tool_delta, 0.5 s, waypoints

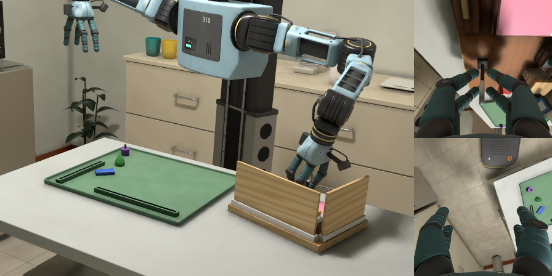R -374 282 1749, 0 100 0, 63 0 -78, 112, tips 19 -66 131, 19 66 131, -19 66 131, -19 -66 131. L 263 514 1275, -21 95 23, -72 1 -70, 13, tips 18 15 131, 19 -14 131, -19 -14 131, -19 14 131. Base. Camera 577, 2 31 95, 100 -6 0

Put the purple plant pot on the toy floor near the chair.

R500499500500500500500 L439507425505501513502t500500500i500499500m500498500r500502500 B500500500
